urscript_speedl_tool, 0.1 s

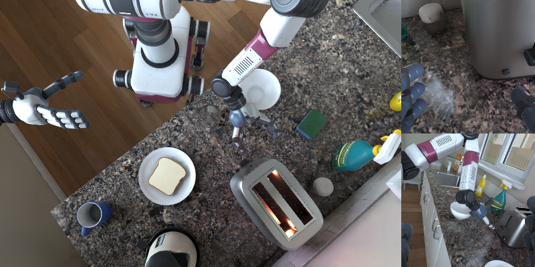R -311 685 217, 97 7 25, 26 -36 -90, 126, tips 0 -75 145, 23 74 147, 0 74 147, -23 74 147. L 189 936 144, 50 55 -67, -85 19 -49, 100, tips 0 59 145, 23 -58 147, 0 -58 147, -23 -58 147. Camera 1007, 0 98 17, 100 0 0

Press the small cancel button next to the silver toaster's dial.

speedl(in_tool([0.000, 0.000, 0.000, 0.00, 0.00, 0.00]), a=5) # right
rq_move(0) # right
set_thumb([0.000, 0.000, 0.000]) # right
set_index([0.000, 0.000, 0.000]) # right
set_middle([0.000, 0.000, 0.000]) # right
set_ring([0.000, 0.000, 0.000]) # right
speedl(in_tool([0.002, -0.007, 0.086, 0.00, 0.00, 0.00]), a=5) # left
rq_move(53) # left
set_thumb([0.000, 0.000, 0.000]) # left
set_index([0.000, 0.000, 0.000]) # left
set_middle([0.000, 0.000, 0.000]) # left
set_ring([0.000, 0.000, 0.000]) # left
